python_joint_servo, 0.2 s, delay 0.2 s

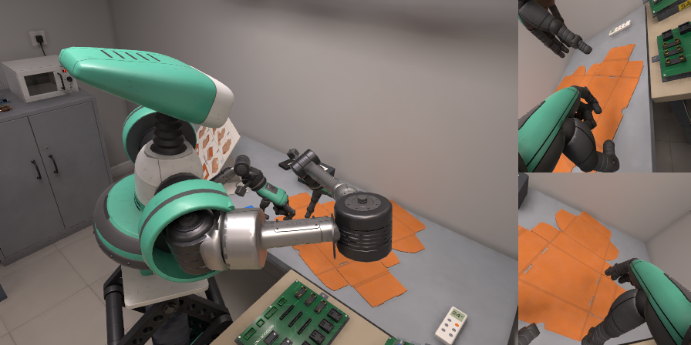R joints 108 30 -106 115 -121 75 -88, 467 -13 199, 0 0 -100, 100 0 0, 96, tips 15 -12 123, 21 106 124, 4 106 125, -13 107 122, -28 104 102. L joints -9 4 -14 141 15 -87 -15, 355 82 112, 9 -6 -99, -82 56 -11, 29, tips 16 -17 107, 16 -77 108, 6 -44 74, -10 -40 66, -21 -39 60. Torso joints 305. Base. Camera -62 -673 843, 35 77 -54, 92 -38 5
right.servo_j([1.882, 0.519, -1.850, 2.003, -2.107, 1.314, -1.537])
right.gripper.move(0.096)
right.move_thumb(0.015, -0.012, 0.123)
right.move_index(0.021, 0.106, 0.124)
right.move_middle(0.004, 0.106, 0.125)
right.move_ring(-0.013, 0.107, 0.122)
right.move_little(-0.028, 0.104, 0.102)
left.servo_j([-0.153, 0.075, -0.237, 2.468, 0.254, -1.516, -0.266])
left.gripper.move(0.029)
left.move_thumb(0.016, -0.017, 0.107)
left.move_index(0.016, -0.077, 0.108)
left.move_middle(0.006, -0.044, 0.074)
left.move_ring(-0.010, -0.040, 0.066)
left.move_little(-0.021, -0.039, 0.060)
torso.move(0.305)
base.move(0.000, 0.000, 0.000)

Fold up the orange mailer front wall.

right.servo_j([1.883, 0.519, -1.849, 2.005, -2.107, 1.315, -1.536])
left.servo_j([-0.154, 0.075, -0.238, 2.470, 0.253, -1.515, -0.266])
left.move_thumb(0.016, -0.016, 0.108)
left.move_middle(0.006, -0.044, 0.073)
left.move_ring(-0.010, -0.041, 0.065)
base.move(0.014, -0.001, 0.032)
